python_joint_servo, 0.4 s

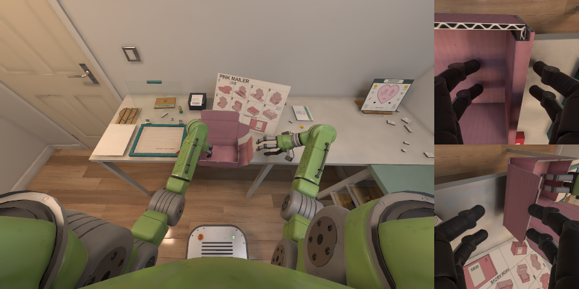R joints 29 -12 67 49 102 -140 -50, 504 -231 117, 20 69 -70, -7 72 69, 54, tips 19 -35 147, 18 35 147, -18 35 147, -18 -35 147. L joints -15 -6 51 61 36 -120 -39, 534 92 23, 16 4 -99, 6 100 5, 66, tips 18 41 147, 18 -41 146, -18 -41 147, -18 40 147. Torso joints 740. Base. Head 0 56. Camera 102 0 735, 57 0 -82, 0 -100 0
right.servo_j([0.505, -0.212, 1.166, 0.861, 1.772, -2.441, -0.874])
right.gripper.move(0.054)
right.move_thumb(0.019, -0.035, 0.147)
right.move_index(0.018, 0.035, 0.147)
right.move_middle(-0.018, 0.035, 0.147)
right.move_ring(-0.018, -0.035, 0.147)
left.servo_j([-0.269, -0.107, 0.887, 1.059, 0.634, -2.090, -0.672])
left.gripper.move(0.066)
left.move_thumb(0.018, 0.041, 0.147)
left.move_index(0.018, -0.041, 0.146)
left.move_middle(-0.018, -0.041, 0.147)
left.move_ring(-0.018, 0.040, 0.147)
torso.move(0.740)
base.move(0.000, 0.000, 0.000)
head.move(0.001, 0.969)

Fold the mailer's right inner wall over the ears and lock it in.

right.servo_j([0.448, -0.299, 1.050, 1.001, 1.603, -2.163, -0.946])
right.gripper.move(0.039)
right.move_thumb(0.019, -0.027, 0.147)
right.move_index(0.018, 0.026, 0.147)
right.move_middle(-0.018, 0.027, 0.147)
right.move_ring(-0.018, -0.026, 0.146)
left.servo_j([-0.284, -0.107, 0.865, 1.061, 0.593, -2.062, -0.674])
left.gripper.move(0.078)
left.move_index(0.018, -0.054, 0.148)
left.move_ring(-0.018, 0.041, 0.147)
